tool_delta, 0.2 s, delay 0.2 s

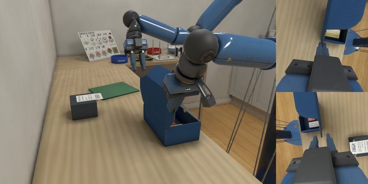R 2 218 862, 14 86 -49, -94 -3 -33, 30. L 101 264 573, -17 87 47, 95 1 33, 2. Base. Camera 432, 0 35 94, 100 1 0

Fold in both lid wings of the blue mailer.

R498500500502499502500 L500500500500500500498 B500500500
